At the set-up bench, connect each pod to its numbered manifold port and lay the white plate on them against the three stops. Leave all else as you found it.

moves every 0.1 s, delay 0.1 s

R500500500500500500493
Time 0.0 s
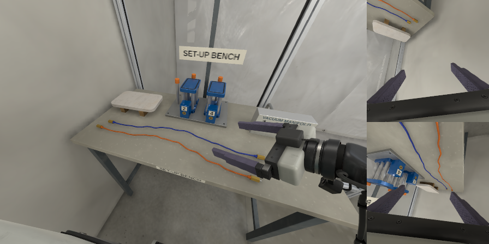C542 R533573312444548567428511432128e594603232 L381524299473543586411523461128e462477278

R502500500500500499500 L499498506496499499500
R505500500499500498483 L497495516489498498493
R508501500497500497500 L496491529481497497500
R509502499496499495482 L494488541475495497495
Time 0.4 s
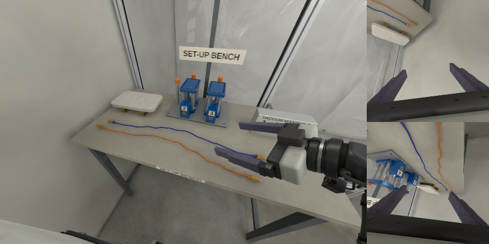C542 R535573312445550567428512432111e595602233 L380522304473554580412520457121e465481281

R509502498495499493500 L495488550473490500500
R509503498495499492492 L498491556474486504495
R509503498495499493500 L502495559478484510500e510551530
R508502497495500493492e513484511 L504498560483483516494e506558530
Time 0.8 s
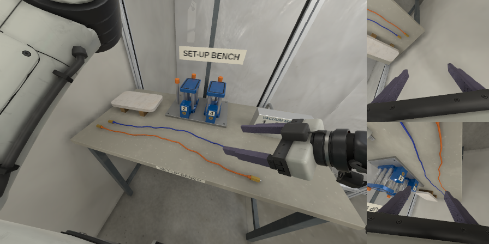C542 R539574311450560562430514430094e600597238 L379517326460579546421497438111e470498295

R508503496495500493500e515481509 L506502561488484520500e505558524
R508503496495499492492e514482508 L507505561493486523493
R507503496495499493500e512482508 L509506560498489526500
R507503496496499493493e512482507 L510508560502492528493
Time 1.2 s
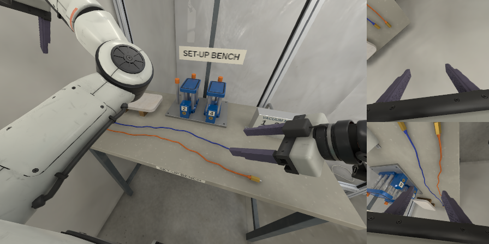C542 R542575309457570557433517428078e605590242 L382519353429567520445463425098e473522305

R507504496496499493500e511483506 L511510560505495530500
R507504497495499493493e509483507 L511511558508499531493
R506504496495499493500e507483508 L511512553510503530500
R506504495496499492493e507483508 L511512549511506529492
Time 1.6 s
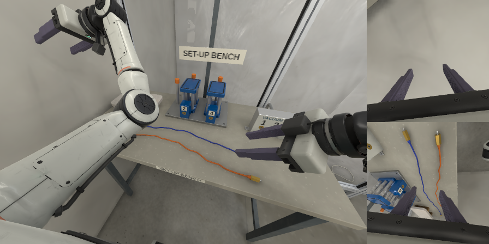C542 R546577308464578551435518426064e610582245 L387524379405527518470450419084e471545308

R506504495496499492500e506484507 L511511545511509529500
R506504496495499493493e505484507 L510511541510512529491
R506504496495499493500e504485507 L509511536509515528500
R506504495495499493493e503485507 L508510532508517526491
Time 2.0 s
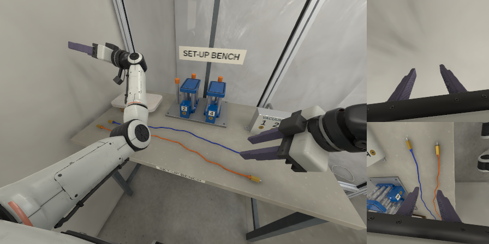C542 R548579306473585545439521424050e613575248 L392529398407481533479452415067e463566307

R505504495496499493500e502486507 L508509528506518526500
R506505495496499493493e502486506 L509509525504520526490
R505505496495499493500e502486507 L509510521501521525500
R505504496495500493500e500486508 L509510517499521524488
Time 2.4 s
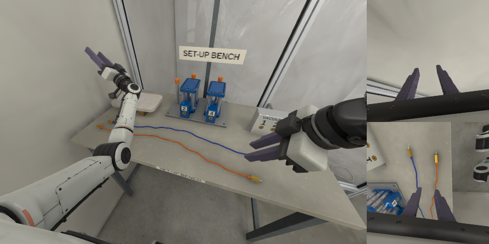C542 R551581303482591538442522421036e614569251 L396534411434446553474450418048e445583302

R505504495496500492500e500487508 L509509514496521523500
R505505495496499492500e500488507 L509509512493521523500
R505505495495499493500e499489507 L509508509490520523500
R505505496495499493500e498492507 L508506506488519523500
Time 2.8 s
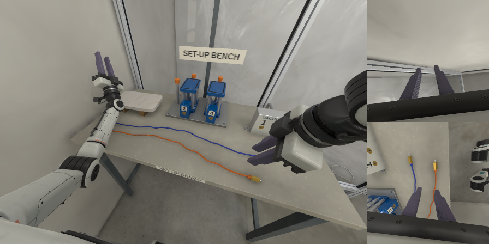C542 R553583301493595532445523419036e615563254 L400540417476436573470433432036e421590294

R505505496495499493500e498489507 L507504504485516523500
R504505496496499493500e498485507 L506501504482513524500
R505505495496499492500e500484506 L506500503480508523500
R505506495495499492500e498483507 L505498503479503523500
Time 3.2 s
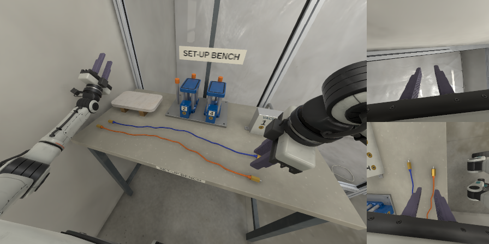C542 R555585300503597525449523417036e614557257 L403543419513455588486411457036e394581285

R505506496495499493500e498484506 L505502503478499522500
R504506496496499493500e499485505 L504508502477495521500
R504505496496499493500e497485506 L504517498475494520500
R504505497496499493500e497485506 L502525493474493518500
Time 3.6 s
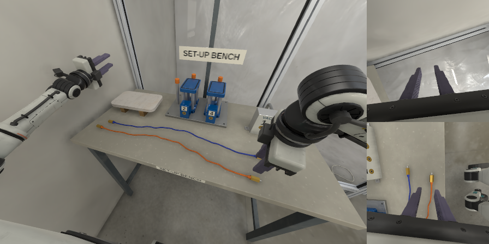C542 R557588298514597518453523415036e613550260 L405546420518493598517402490036e380566281

R504506497496499493500e496485506 L500533486474492516500
R504507496495499493500e494487507 L499539479473493514500
R504506497495499493500e492488508 L496543472471493513500
R504506497496499492500e493489508 L493546465471493512500
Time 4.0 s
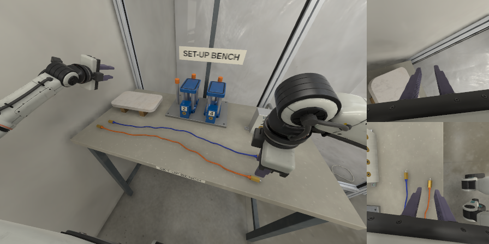C542 R559591296525596512457522412036e611544263 L405561413504535593539413531036e377557281

R504507497496499492500e493490508 L490545458471492511500
R503507498496500493500e492491508 L486545451470491510500
R503507498496499493500e491490508 L482542445470491509500e500494502
R503508498496499493500e490492508 L479539441471490508500e500496502
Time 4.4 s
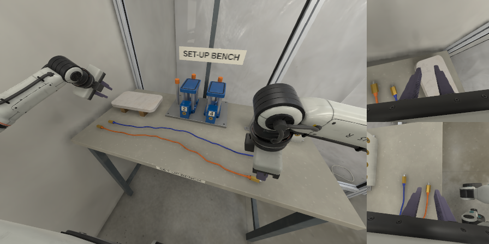C542 R561594295536593506460521411036e608540266 L399581393484571569545443569036e377554282

R503508499496499493500e490495508 L479534444473489507500
R503506500497499494500e490494507 L481527450478489506500
R502506500498500496500e493496505 L485522462484492505500
R500505501e497495502 L490518476489494503500
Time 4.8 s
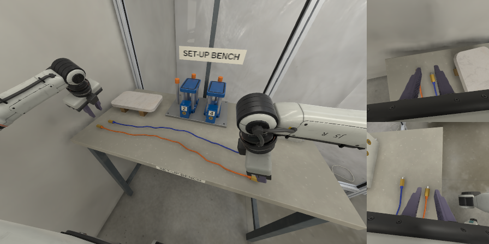C542 R562597295545589501463520409036e603536270 L390594370467587537537476590036e376552282

R500504501e500495500 L495511488494496501500
L499506496
hold
hold
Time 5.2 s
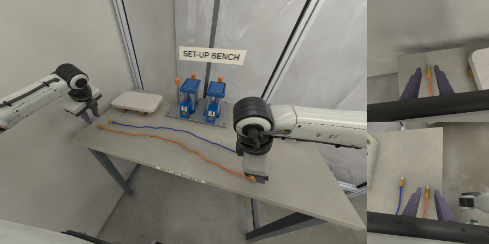C542 R562599295545589501463520409036e603535270 L388599365464589528533484593036e376553281

hold
hold
R502510503496499501500e500499500 L501510502496501501500
R503521506491499503500e498498501 L502520505492501503500
R503527506488500504500e497497502 L502527506490501504500
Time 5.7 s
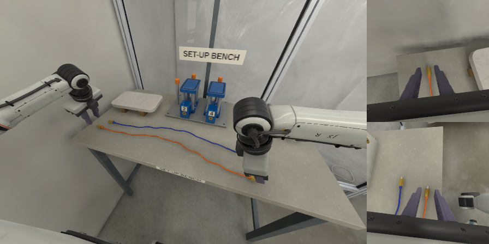C542 R563600296545589499464517408036e603535271 L388600365464589526534486593036e377554283

R502527504488500505500e495495503 L501528504490501504500
R501522502493500503500e497497502 L500522501494501503500
R501515501498500501500e497499502 L500514500
R500507500e500499500 L500507500
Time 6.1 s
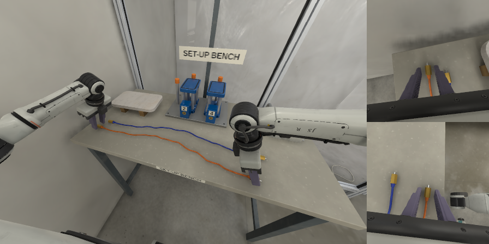C542 R563611297540590484463500407036e600534272 L389611367459590515536501593036e384558289

L500502500
hold
R500500500500500500464 L500499500500500500464
hold
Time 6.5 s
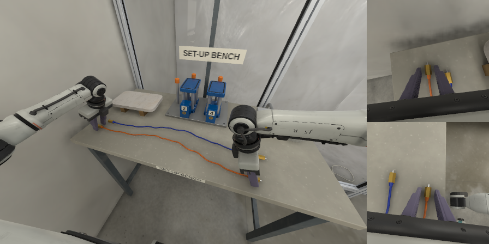C542 R563613297540590484463500407036e600533272 L389613367459590515536501593036e384559289

L500500500
hold
hold
hold
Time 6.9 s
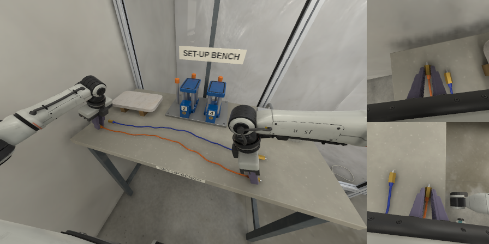C542 R563613297540590484463500407017e600533272 L389613367459590515536501593017e384559289

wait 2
R502490501 L505489499
R504480501500498500500e502481496 L513477497500502499500
R509474501500492500500e505472492 L530470494501510498500
R514473502499485500500e508476489 L545471490501518498500
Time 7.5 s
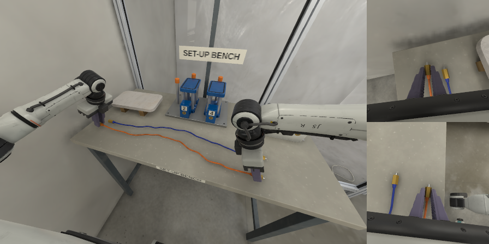C542 R565607298540591486466500406017e601530271 L393606366461590517539500592017e384558290

R518476504498481499500 L554476488501520498500
R521480505498479499500 L557482488500519497500
R523484505499479499500 L559486489500519497500
R525487506499479499500 L560489489501518498500e512497513
